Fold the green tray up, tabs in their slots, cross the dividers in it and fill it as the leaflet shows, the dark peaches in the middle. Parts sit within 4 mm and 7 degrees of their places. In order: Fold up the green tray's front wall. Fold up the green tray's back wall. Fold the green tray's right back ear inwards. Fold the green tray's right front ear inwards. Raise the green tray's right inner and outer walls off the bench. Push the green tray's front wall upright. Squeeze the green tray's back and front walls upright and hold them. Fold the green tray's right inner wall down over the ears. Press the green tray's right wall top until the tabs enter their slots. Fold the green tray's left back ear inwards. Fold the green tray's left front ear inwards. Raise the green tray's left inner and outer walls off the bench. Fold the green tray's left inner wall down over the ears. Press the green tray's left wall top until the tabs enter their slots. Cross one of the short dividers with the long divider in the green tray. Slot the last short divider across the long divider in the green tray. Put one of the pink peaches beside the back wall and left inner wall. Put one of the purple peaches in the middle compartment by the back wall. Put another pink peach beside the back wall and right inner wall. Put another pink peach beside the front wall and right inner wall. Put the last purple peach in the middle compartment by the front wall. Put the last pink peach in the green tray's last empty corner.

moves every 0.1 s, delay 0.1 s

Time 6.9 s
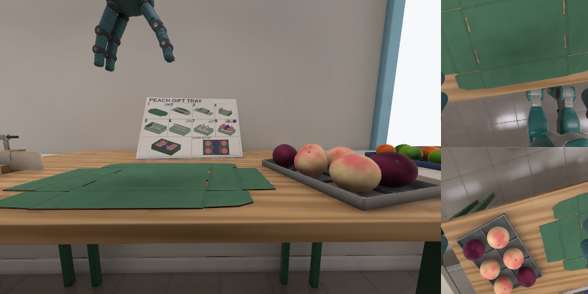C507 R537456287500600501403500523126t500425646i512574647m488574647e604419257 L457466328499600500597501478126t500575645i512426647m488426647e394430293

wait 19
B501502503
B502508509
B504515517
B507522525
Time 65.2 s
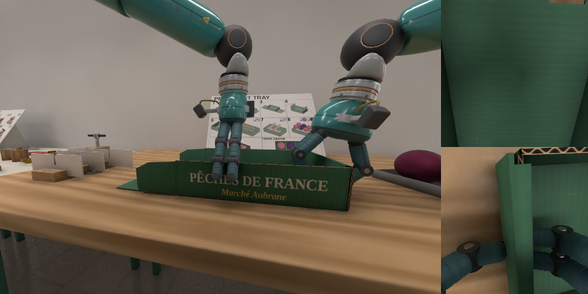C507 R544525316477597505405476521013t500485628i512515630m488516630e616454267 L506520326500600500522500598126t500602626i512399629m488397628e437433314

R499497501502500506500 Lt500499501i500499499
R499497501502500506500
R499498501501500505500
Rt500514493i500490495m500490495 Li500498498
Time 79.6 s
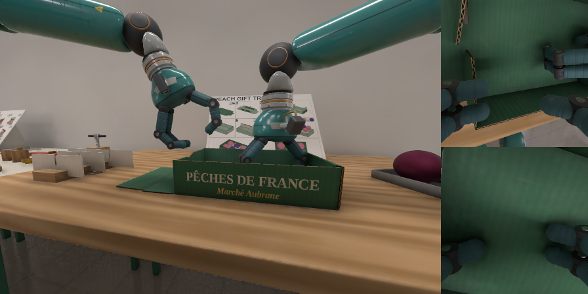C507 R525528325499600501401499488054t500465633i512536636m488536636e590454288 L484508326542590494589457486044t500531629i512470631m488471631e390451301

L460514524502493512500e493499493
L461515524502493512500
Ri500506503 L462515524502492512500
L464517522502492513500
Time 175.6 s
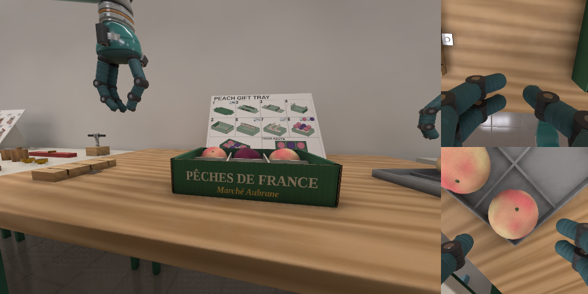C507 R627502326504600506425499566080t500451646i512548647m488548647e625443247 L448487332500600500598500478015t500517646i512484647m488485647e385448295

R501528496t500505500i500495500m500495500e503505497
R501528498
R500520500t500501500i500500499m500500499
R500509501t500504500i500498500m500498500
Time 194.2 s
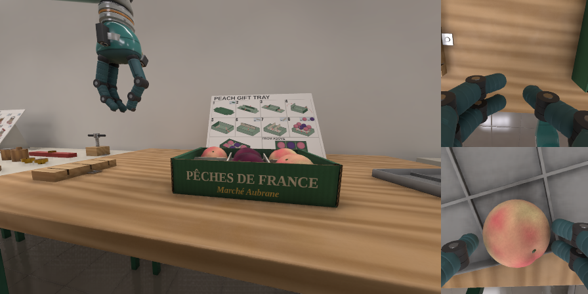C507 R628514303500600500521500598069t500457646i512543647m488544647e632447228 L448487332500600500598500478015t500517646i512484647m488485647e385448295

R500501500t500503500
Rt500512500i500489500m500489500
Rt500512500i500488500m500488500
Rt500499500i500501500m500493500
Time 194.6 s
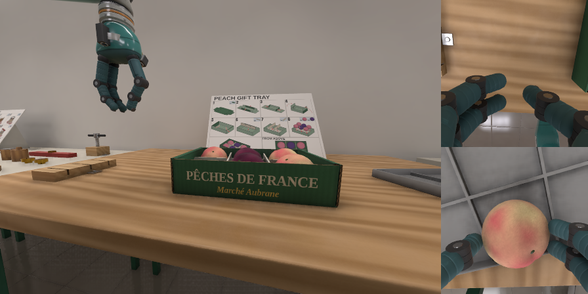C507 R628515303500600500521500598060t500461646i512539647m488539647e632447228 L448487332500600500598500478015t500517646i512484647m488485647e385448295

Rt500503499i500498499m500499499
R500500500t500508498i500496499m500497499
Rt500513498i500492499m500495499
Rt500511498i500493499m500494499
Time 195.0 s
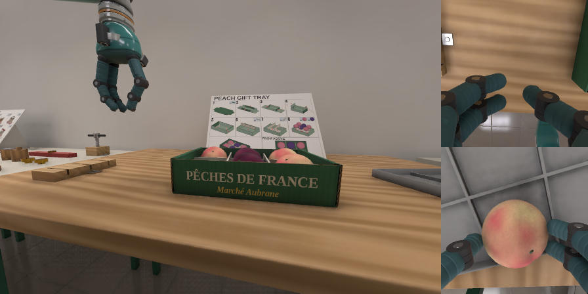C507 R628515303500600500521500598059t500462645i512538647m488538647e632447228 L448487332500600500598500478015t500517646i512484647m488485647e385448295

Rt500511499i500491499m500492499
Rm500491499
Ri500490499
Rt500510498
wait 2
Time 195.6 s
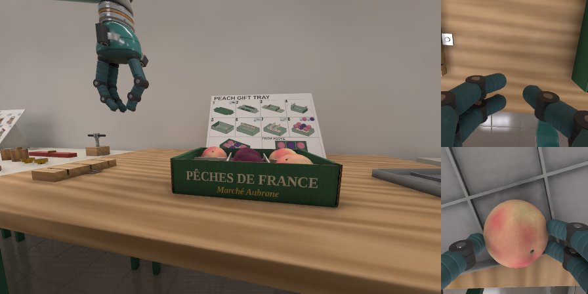C507 R628515303500600500521500598056t500464646i512537647m488537647e632447228 L448487332500600500598500478015t500517646i512484647m488485647e385448295

R500494500
R500487500
R500478500e498493499
R499470500
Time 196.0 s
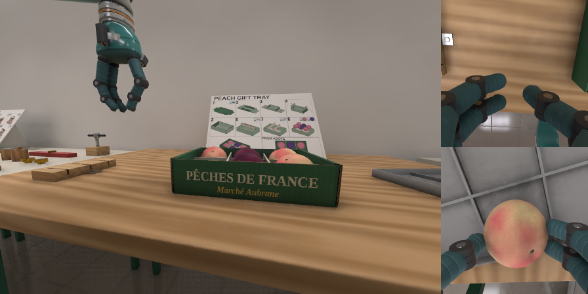C507 R628511303500600500521500598056t500464645i512537647m488537647e632447227 L448487332500600500598500478015t500517646i512484647m488485647e385448295

R494462501
R486461502500501500500
R469472504500505500500
R453486506500509500500
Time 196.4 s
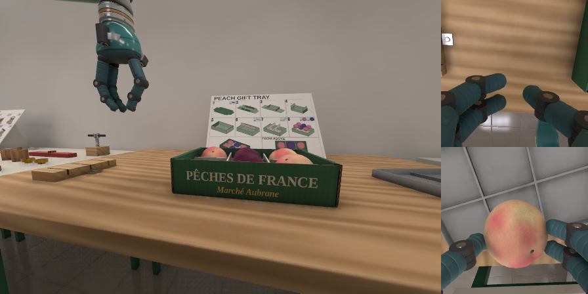C507 R623495304500600501523499597056t500464645i512537647m488537647e631443228 L448487332500600500598500478015t500517646i512484647m488485647e385448295

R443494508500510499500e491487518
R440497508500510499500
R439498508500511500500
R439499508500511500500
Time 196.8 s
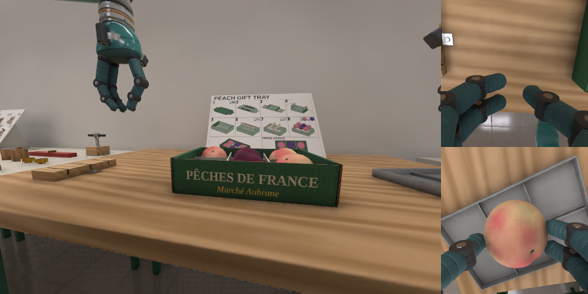C507 R598493307502600501537499593056t500464645i512537647m488536647e627438235 L448487332500600500598500478015t500517646i512484647m488485647e385448295

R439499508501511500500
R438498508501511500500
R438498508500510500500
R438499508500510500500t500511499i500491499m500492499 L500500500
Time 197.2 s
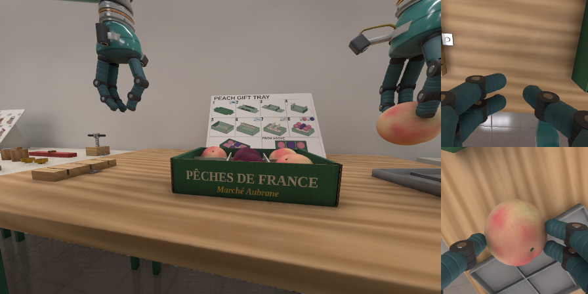C507 R570492311502600502552497585047t500469645i512533646m488533646e619432249 L448487332500600500598500478015t500517646i512484647m488485647e385448295

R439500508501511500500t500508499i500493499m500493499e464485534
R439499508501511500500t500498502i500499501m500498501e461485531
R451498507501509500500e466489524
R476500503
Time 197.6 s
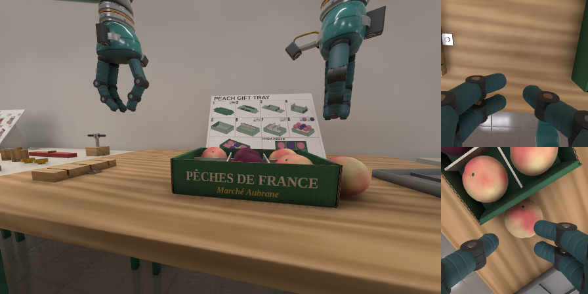C507 R544492314503600502564496576035t500475644i512527646m488527646e603426265 L448487332500600500598500478015t500517646i512484647m488485647e385448295

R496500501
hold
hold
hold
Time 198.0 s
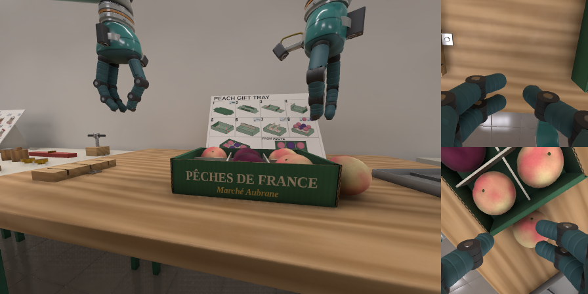C507 R540492314503600502566496575040t500471646i512528647m488528647e599425268 L448487332500600500598500478015t500517646i512484647m488485647e385448295

R505504500500494500500t500494500i500505500m500505500
R510509499499489500500t500486500i500513500m500514500
R513511499499487501500t500480500i500519500m500520500
R512510500499486501500
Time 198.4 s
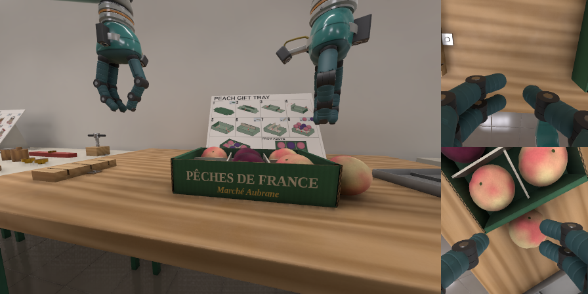C507 R544495314502600502555497583061t500460646i512538647m488538647e602428267 L448487332500600500598500478015t500517646i512484647m488485647e385448295

R512510500499486501500
R512511499500487501500
R512511499500487501500
R512510499499487500500
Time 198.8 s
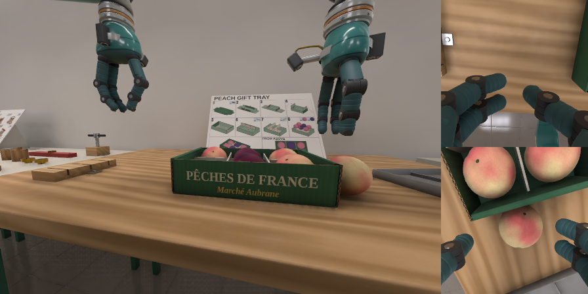C507 R548499314501600501539498592079t500451646i512547647m488548647e606431266 L448487332500600500598500478015t500517646i512484647m488485647e385448295

R512510500499487500500
R511510500499488501500e507505496
R507506500500492501500
R502501499500497500500
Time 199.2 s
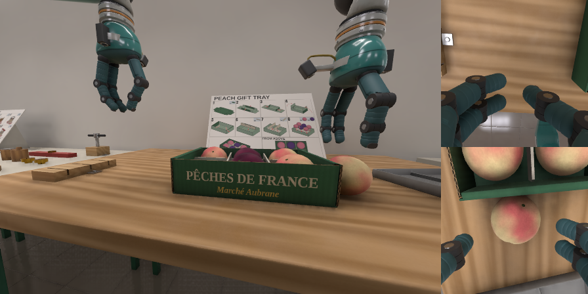C507 R553504314500600500522500598080t500451646i512547647m488548647e610434264 L448487332500600500598500478015t500517646i512484647m488485647e385448295

R500500500
hold
R500502500
R500513500
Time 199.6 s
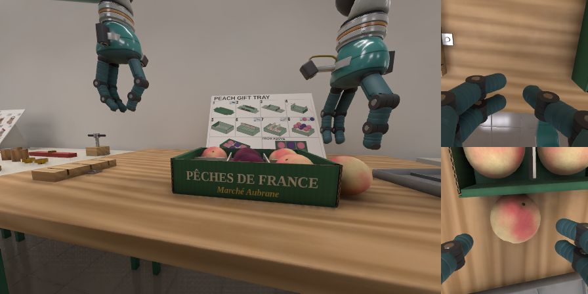C507 R554504314500600500520500598080t500451646i512547647m488548647e610434264 L448487332500600500598500478015t500517646i512484647m488485647e385448295

R499524500t500505500i500496500m500496500
R499528500
R500525500i500496500m500496500
R500515500i500499500m500499500
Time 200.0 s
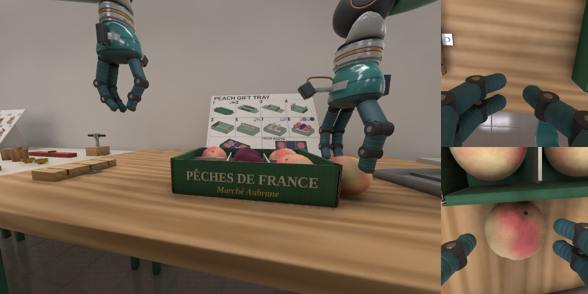C507 R553514314500600500521500598073t500455646i512545647m488545647e610438266 L448487332500600500598500478015t500517646i512484647m488485647e385448295

Rt500505500i500496500m500497500
Rt500499500i500498500m500498500
Rt500503500i500495500m500495500
Rt500503500i500497500m500497500
Rt500512500i500489500m500490500
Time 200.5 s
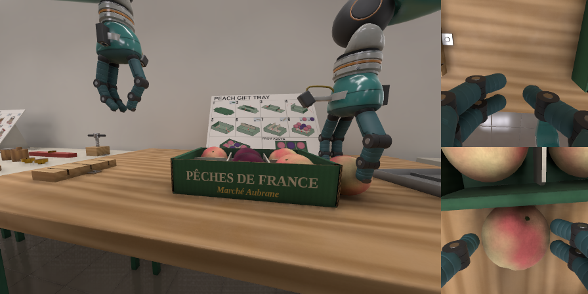C507 R553516314500600500520500598068t500457646i512542647m488542647e610439267 L448487332500600500598500478015t500517646i512484647m488485647e385448295

Rt500512500i500488500m500488500
Rt500500499i500499500m500497500
Rt500504499i500498499
Rt500508498i500496499m500497499
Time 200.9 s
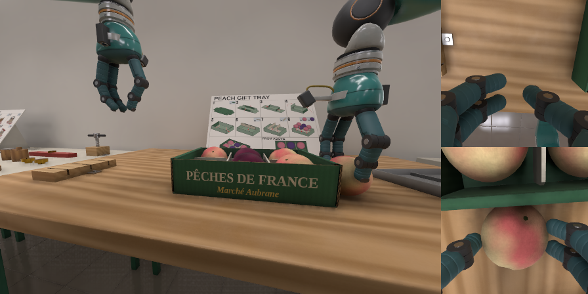C507 R553516314500600500520500598060t500460646i512538647m488538647e610439267 L448487332500600500598500478015t500517646i512484647m488485647e385448295

R500500500t500512499i500493499m500494499
Rt500511498
Rt500511499i500491499m500491499
R500500500i500490499
hold
Rt500510498
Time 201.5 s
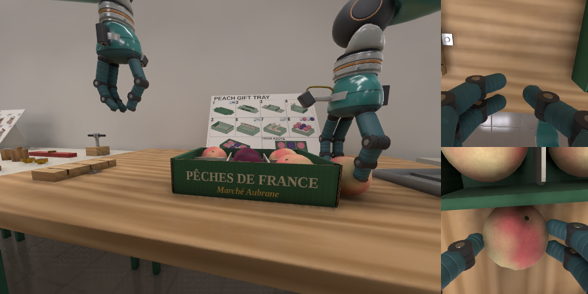C507 R553516314500600500520500598058t500463646i512537647m488538647e610440267 L448487332500600500598500478015t500517646i512484647m488485647e385448295

hold
hold
R500494500
R500487500
R500478500e498487494
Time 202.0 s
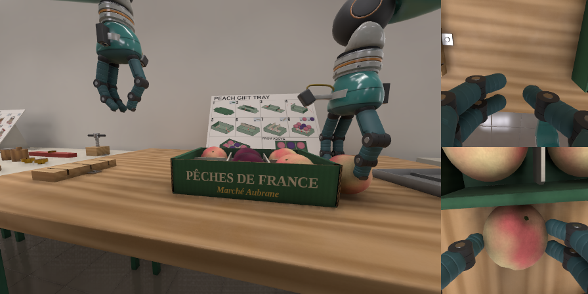C507 R553515314500600500521500598057t500463645i512537647m488537647e610439267 L448487332500600500598500478015t500517646i512484647m488485647e385448295

R499470500e497484493
R496461500
R491457501500501500500
R476467503500508499500
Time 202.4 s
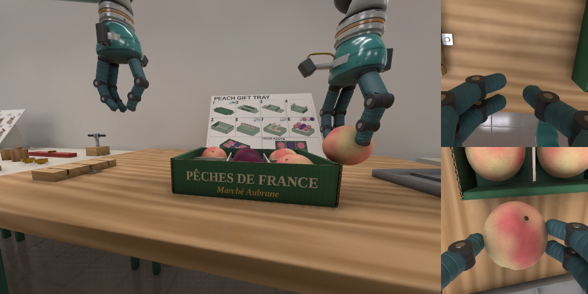C507 R552500314500600500521500598057t500463645i512537647m488537647e609434264 L448487332500600500598500478015t500517646i512484647m488485647e385448295

R460481505501516499500
R449492507501521499500e461485522
R443496507501522499500e453485523
R441498507501522499500e449488522
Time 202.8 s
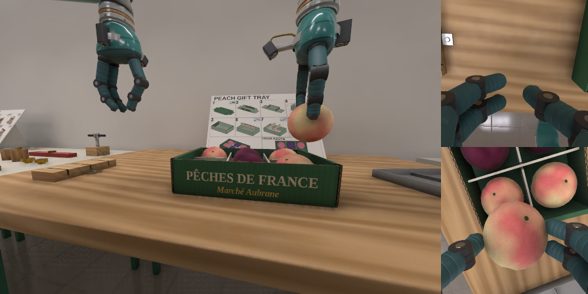C507 R534493316501600501544499590057t500463645i512537647m488537647e597427271 L448487332500600500598500478015t500517646i512484647m488485647e385448295

R441499507502522499500e447491520
R442501507502522499500e446495517
R441504507501521499500e447506518
R442510508501519499500e447513517
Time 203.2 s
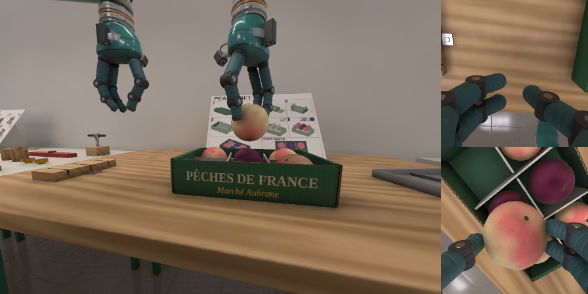C507 R508493319504600502571496570057t500463645i512537647m488537647e574423280 L448487332500600500598500478015t500517646i512484647m488485647e385448295

R448514507502515500500e451512512
R468510504501508500500e470507505
R490503501
hold
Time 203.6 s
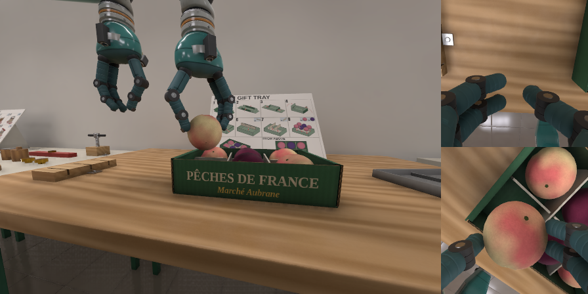C507 R490498322505600502583494556057t500463645i512537647m488537647e554428285 L448487332500600500598500478015t500517646i512484647m488485647e385448295

R502499500501500501500
hold
hold
R499506499
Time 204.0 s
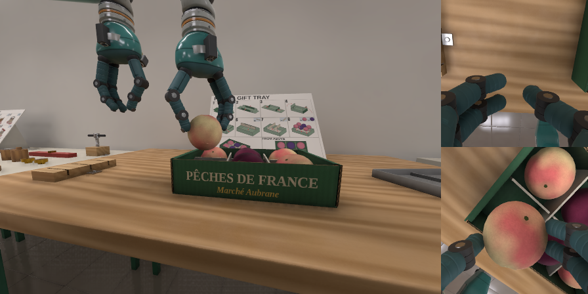C507 R490498322504600503583495556057t500463645i512537647m488537647e554428285 L448487332500600500598500478015t500517646i512484647m488485647e385448295

R498512498
R499518498
R499521499
R499522500
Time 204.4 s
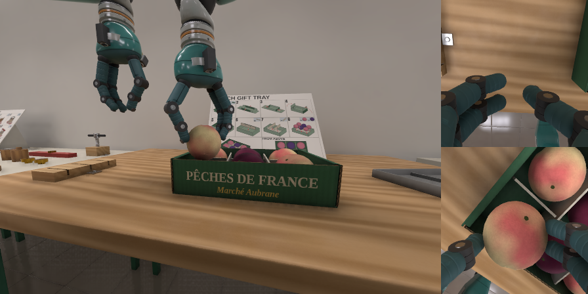C507 R489504321504600503583495556057t500463645i512537647m488537647e554430286 L448487332500600500598500478015t500517646i512484647m488485647e385448295

R500521500
R500517500
R500513500t500507499i500494499m500494499
R500506500t500502500i500498500m500498500
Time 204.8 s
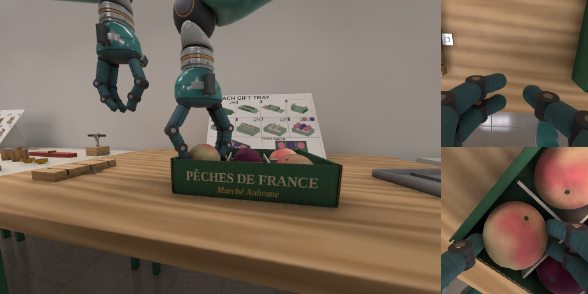C507 R489513321504600503583495556057t500463645i512537647m488537647e553434289 L448487332500600500598500478015t500517646i512484647m488485647e385448295

Rt500499500i500501500m500501500
Rt500498500i500502500m500502500
Ri500502500m500502500
hold
